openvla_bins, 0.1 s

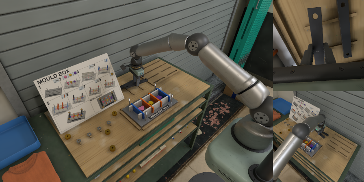R -1 -52 1200, 0 77 64, -51 -55 66, 23. Camera 807, 0 -77 -64

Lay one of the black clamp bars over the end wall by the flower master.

137 120 115 128 149 146 0
